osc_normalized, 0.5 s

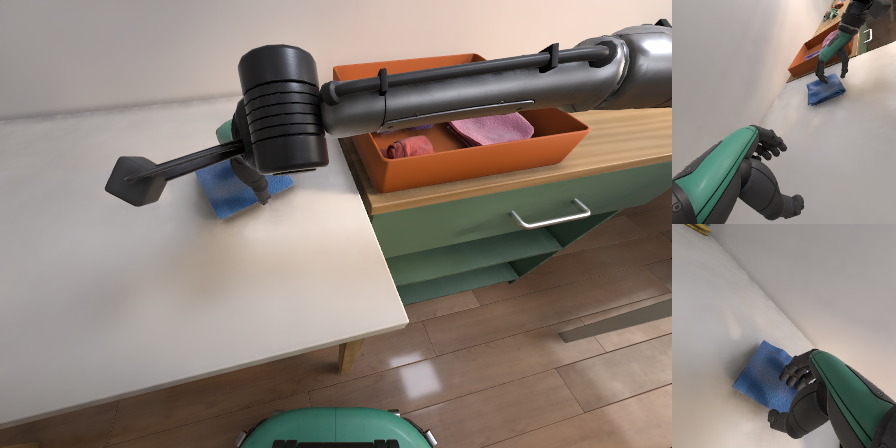R 510 124 835, 19 11 -97, 81 54 22, 42, tips 15 18 124, 21 76 125, 4 75 125, -12 76 122, -27 78 109. L 415 470 931, 12 -9 -99, -82 55 -15, 66, tips 15 -6 124, 21 -88 125, 4 -88 125, -12 -88 121, -27 -88 110. Base. Head 0 32. Camera 244 0 1089, 60 0 -80, 0 -100 0

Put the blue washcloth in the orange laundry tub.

[-0.001, -0.002, -0.050, 0.004, -0.010, 0.001, 0.12, 0.000, 0.000, 0.000, 0.000, 0.000, 0.000, 0.000, 0.000, 0.000, 0.000, 0.000, 0.000, 0.000, 0.000, 0.000, 0.000, 0.000, 0.000, 0.000, 0.000, 0.000, -0.37, 0.000, 0.000, 0.000, 0.000, 0.000, 0.000, 0.000, 0.000, 0.000, 0.000, 0.000, 0.000, 0.000, 0.000, 0.000, 0.000, 0.000, 0.000, 0.000, 0.000]
